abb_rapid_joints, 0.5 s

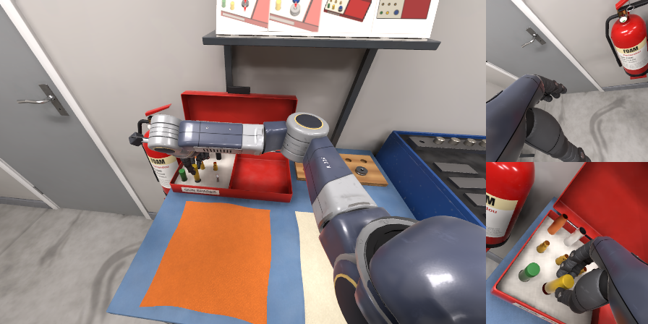R joints 14 93 -85 81 55 -99 93, 571 -60 936, 0 0 -100, 86 -51 0, 12, tips 14 31 124, 24 57 126, 6 58 125, -10 43 56, -22 42 51. L joints 50 98 -32 82 68 -115 21, 495 321 1177, 0 0 -100, -100 0 0, 96, tips 15 12 123, 21 -106 124, 4 -106 125, -13 -107 122, -28 -104 102. Torso joints 487. Base. Head -24 42. Camera 110 -33 1355, 68 -30 -67, -41 -91 0
T_ROB_R: MoveAbsJ [13.6,92.6,-85.5,80.8,54.7,-98.7,93.3], vmax, fine, tool0;
T_ROB_R: g_MoveTo 11.9;
T_ROB_R: Set_thumb [14.2,30.6,124.4];
T_ROB_R: Set_index [23.8,57.0,125.8];
T_ROB_R: Set_middle [6.2,58.0,125.5];
T_ROB_R: Set_ring [-10.2,43.1,56.1];
T_ROB_R: Set_little [-21.9,42.0,51.2];
T_ROB_L: MoveAbsJ [50.2,97.7,-32.0,82.1,68.2,-115.3,20.7], vmax, fine, tool0;
T_ROB_L: g_MoveTo 96.0;
T_ROB_L: Set_thumb [15.1,12.0,123.1];
T_ROB_L: Set_index [21.1,-105.7,124.2];
T_ROB_L: Set_middle [4.0,-106.2,125.3];
T_ROB_L: Set_ring [-12.5,-106.9,121.5];
T_ROB_L: Set_little [-28.1,-104.4,102.2];
Set_torso [487.3];
Set_base [0.0,0.0,0.0];
Set_head [-23.9,42.1];

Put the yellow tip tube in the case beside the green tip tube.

T_ROB_R: MoveAbsJ [13.6,91.2,-86.3,80.8,53.5,-97.9,93.9], vmax, fine, tool0;
T_ROB_R: g_MoveTo 0.0;
T_ROB_R: Set_thumb [17.4,45.7,120.2];
T_ROB_R: Set_index [21.5,46.6,121.8];
T_ROB_R: Set_middle [6.0,53.5,123.5];
T_ROB_R: Set_ring [-10.6,42.6,55.8];
T_ROB_R: Set_little [-21.2,41.2,51.8];
Set_base [0.2,0.0,0.0];
